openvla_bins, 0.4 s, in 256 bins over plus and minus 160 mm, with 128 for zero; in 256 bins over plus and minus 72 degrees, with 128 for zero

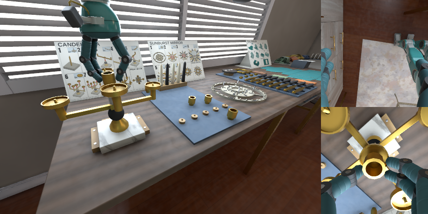R -134 -83 316, 0 87 49, -99 -7 11, 31, tips 0 -24 144, 12 26 146, -12 23 146. L -452 25 -282, 0 87 50, 83 -28 48, 126, tips 0 75 145, 12 -74 147, -12 -74 147. Base. Head -34 30. Camera 277, 0 -87 -50

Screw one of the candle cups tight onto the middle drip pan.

126 127 128 129 55 86 73 128 125 129 128 128 128 128 130 128 128 128 128 128 128 128 255 128 128 128 128 128 128 128 128 128 128 128 128 128 128
